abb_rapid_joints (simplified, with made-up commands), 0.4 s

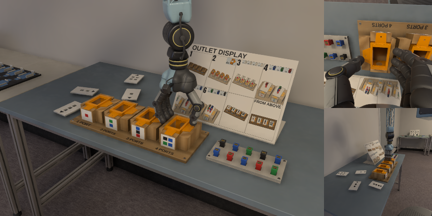R joints 22 69 -3 108 12 1 -138, 567 -247 97, 2 -5 -100, -22 97 -6, 76, tips 0 -51 176, 30 48 178, 0 48 178, -30 48 178. Torso joints 853. Camera -120 -791 577, 66 60 -46, 68 -74 1
MoveAbsJ [22.3,69.1,-2.9,107.6,11.5,1.2,-137.6], v10, fine, tool0;
g_MoveTo 75.7;
Set_thumb [0.0,-50.9,176.3];
Set_index [30.3,48.0,178.3];
Set_middle [0.0,48.1,178.3];
Set_ring [-30.3,48.2,178.3];
Set_torso [852.6];

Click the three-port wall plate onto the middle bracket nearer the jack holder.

MoveAbsJ [19.5,66.4,-3.3,111.2,17.0,0.7,-130.9], v100, fine, tool0;
g_MoveTo 86.2;
Set_thumb [0.0,-55.8,176.3];
Set_index [30.3,53.9,178.3];
Set_middle [0.0,53.9,178.3];
Set_ring [-30.3,52.6,178.3];
